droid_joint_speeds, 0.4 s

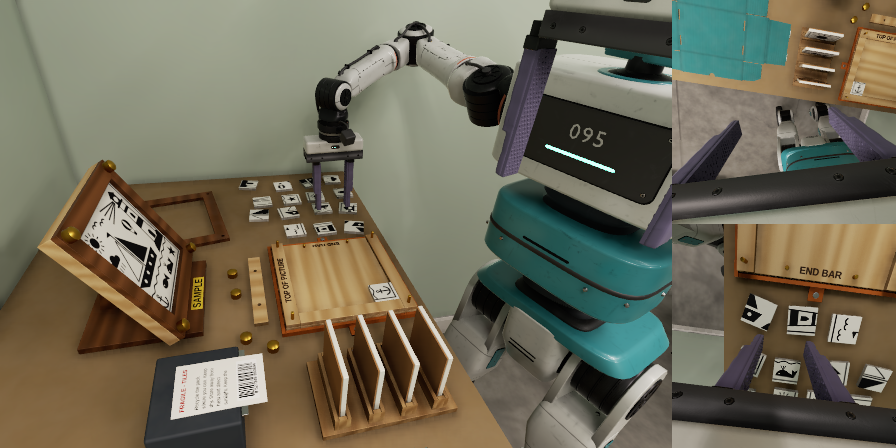R joints 58 108 -71 126 92 -77 -52, 259 -458 920, -3 1 -100, 95 -32 -4, 59. L joints 144 27 -104 95 138 -99 65, 358 105 1237, 0 0 -100, 0 -100 0, 128. Torso joints 385. Base. Camera 708 259 1391, -46 -71 -53, -85 52 5

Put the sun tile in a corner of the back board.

[-0.04, 0.26, -0.16, -0.55, 0.18, 0.21, -0.81, 0.54, 0.00, 0.00, 0.00, 0.00, 0.00, 0.00, 0.00, 0.00, 0.000, 0.000, 0.000, 0.000]
